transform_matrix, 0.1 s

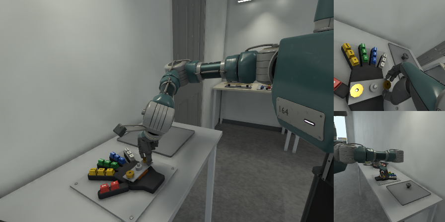R 474 -143 66, 2 -3 -100, 40 -92 4, 32, tips 15 23 124, 24 70 126, 6 70 125, -10 40 66, -22 39 59. Base. Camera 385 355 407, 2 -95 -31, -100 -1 -3
matrix: 0.917 0.399 0.018 0.474 0.399 -0.916 -0.033 -0.143 0.003 0.038 -0.999 0.066; gripper: 0.032; thumb: 0.015 0.023 0.124; index: 0.024 0.070 0.126; middle: 0.006 0.070 0.125; ring: -0.010 0.040 0.066; little: -0.022 0.039 0.059
base: 0.000 0.000 0.000

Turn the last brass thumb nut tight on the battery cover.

matrix: 0.887 0.462 0.010 0.474 0.462 -0.886 -0.023 -0.143 -0.002 0.025 -1.000 0.069; index: 0.024 0.071 0.126; little: -0.021 0.039 0.059
